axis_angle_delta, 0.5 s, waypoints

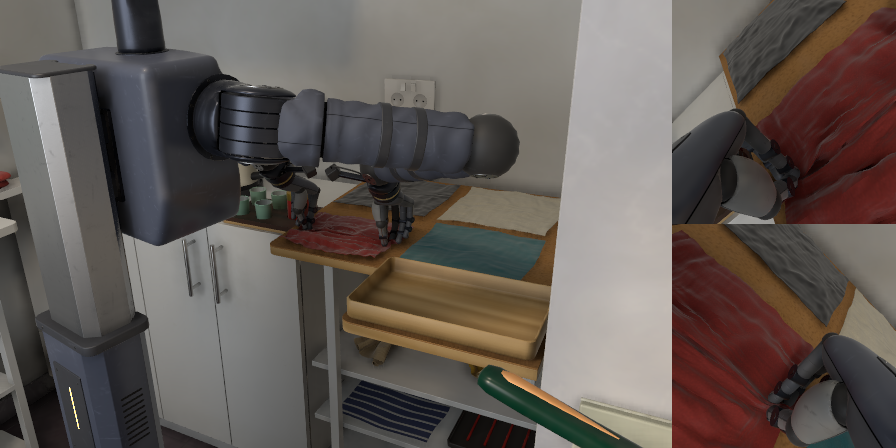R 498 -143 875, 1 0 -100, 95 33 1, 2, tips 15 32 124, 20 46 124, 4 53 124, -13 47 121, -27 49 109. L 459 51 875, 1 0 -100, -100 -6 -1, 0, tips 15 -40 122, 21 -47 125, 4 -55 124, -13 -48 122, -27 -50 110. Base. Camera -543 -867 1421, 71 59 -37, 63 -78 -3

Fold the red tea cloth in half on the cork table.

right position: 0.3 0.0 0.2; rotation: -0.49 -0.78 -0.38 0.2; gripper: 0.1; thumb: 0.2 1.7 -0.5; index: 0.0 -0.8 -0.3; middle: 0.0 -0.2 -0.1; ring: 0.0 0.1 0.0; little: 0.0 -0.1 0.0
left position: 0.2 0.1 0.1; rotation: 0.65 0.74 0.17 0.2; gripper: 0.0; thumb: 0.2 -1.0 -0.3; index: -0.1 1.0 -0.4; middle: 0.0 0.2 -0.1; ring: 0.0 0.0 0.0; little: 0.0 0.0 0.0
base: 0.0 0.0 0.0
